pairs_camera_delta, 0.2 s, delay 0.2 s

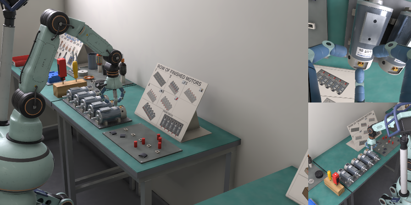R -205 6 2242, -1 93 37, -26 -36 90, 48, tips 0 -32 133, 28 16 133, -27 16 133. Base. Camera 1722, 0 -93 -36

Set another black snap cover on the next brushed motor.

position x=+41 y=+38 z=-84 rotation rx=-0.5 ry=-2.5 rz=-1.4 grip=-1 thumb thumb_x=+0 thumb_y=+0 thumb_z=+0 index index_x=+0 index_y=+0 index_z=+0 middle middle_x=+0 middle_y=+0 middle_z=+0 | base forward=+0 left=+0 turn_left=+0.0
